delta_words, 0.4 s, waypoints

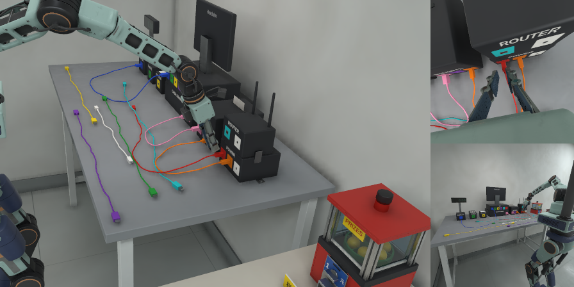R 40 617 1198, 35 91 22, 45 4 -89, 21. Base. Camera 1547, 4 46 89, 100 -8 0

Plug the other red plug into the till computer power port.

R left 102 up 9 away 125 tipnear 1 ccw 25 tipright 1 B500500500
